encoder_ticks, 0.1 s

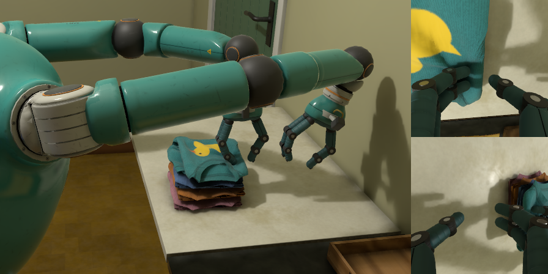R joints 124 50 -104 37 -50 105 38, 609 -263 880, -37 15 -92, -82 40 40, 44, tips 0 -31 145, 12 30 146, -12 30 147. L joints 124 12 -70 59 -89 89 47, 514 -177 868, 2 -11 -99, 89 -45 7, 26, tips 0 22 145, 12 -21 146, -12 -21 146. Torso joints 355. Base. Camera -229 -1021 1418, 55 73 -41, 81 -58 6
3461,2612,863,2467,1477,3237,2478,44,0,-31,145,12,30,146,-12,30,147,3460,2189,1248,2724,1031,3056,2583,26,0,22,145,12,-21,146,-12,-21,146,355,0,0,2048

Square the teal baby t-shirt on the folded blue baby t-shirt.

3460,2610,863,2462,1477,3238,2476,44,0,-31,145,12,30,146,-12,30,146,3459,2189,1247,2723,1030,3054,2581,25,0,22,145,12,-21,147,-12,-21,146,355,0,0,2048
